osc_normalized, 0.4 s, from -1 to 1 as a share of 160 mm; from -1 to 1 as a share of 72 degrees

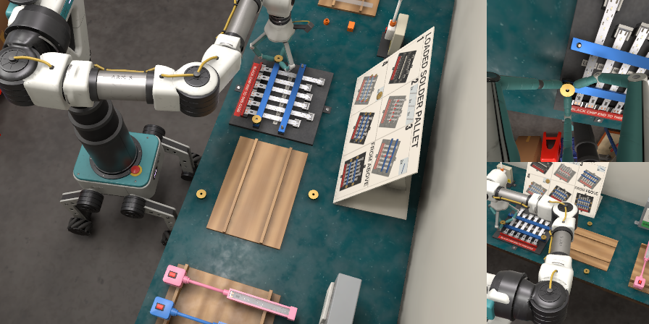R 584 177 12, 0 0 -100, -43 -90 0, 23, tips 0 -18 168, 16 9 167, -16 9 168. Base. Camera 674 -793 1253, -10 45 -89, 99 15 -4

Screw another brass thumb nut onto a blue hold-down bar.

[-0.002, -0.002, -0.005, -0.001, -0.001, -0.669, 0.93, 0.000, 0.027, -0.016, -0.037, -0.023, -0.015, 0.037, -0.019, -0.022, 0.000, 0.000, 0.000]
